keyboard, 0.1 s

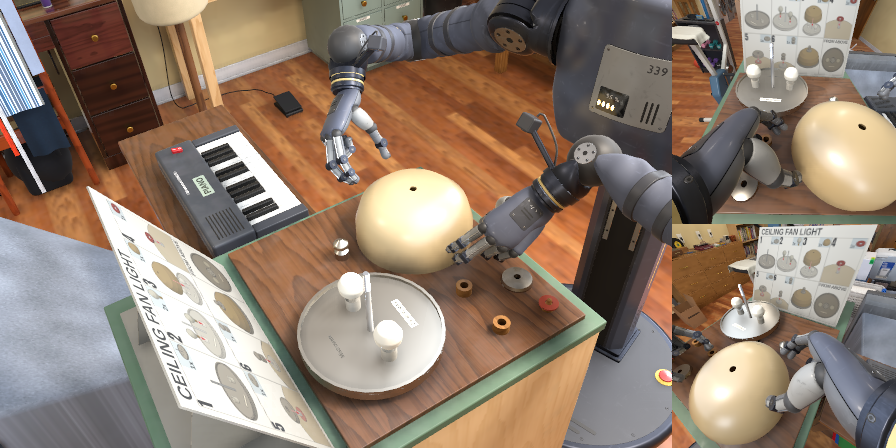R -4 650 859, 46 78 -42, -72 4 -70, 70, tips 15 4 124, 23 89 125, 6 89 125, -10 40 66, -21 39 60. L 155 695 707, -42 79 45, 68 -7 73, 69, tips 15 -5 124, 24 -89 125, 6 -89 125, -10 -40 66, -21 -39 60. Camera 778, -6 67 74, 100 9 0

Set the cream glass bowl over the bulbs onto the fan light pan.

R> a3 f1 w6 e1
